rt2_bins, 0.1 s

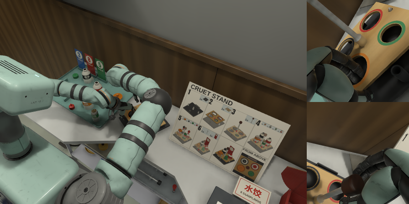R 557 -12 973, 1 0 -100, 73 -68 0, 39, tips 12 14 104, 18 65 105, 3 65 105. L 513 56 844, 0 0 -100, -91 42 0, 23, tips 13 -21 104, 18 -57 105, 3 -57 105. Base. Camera -34 -464 1765, 56 38 -74, 56 -83 0

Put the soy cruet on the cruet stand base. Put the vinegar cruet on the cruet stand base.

0 128 128 128 128 128 128 133 128 128 128 128 128 128 128 128 128 128 128 128 128 128 128 155 128 128 128 127 128 128 128 128 128 128 128 128
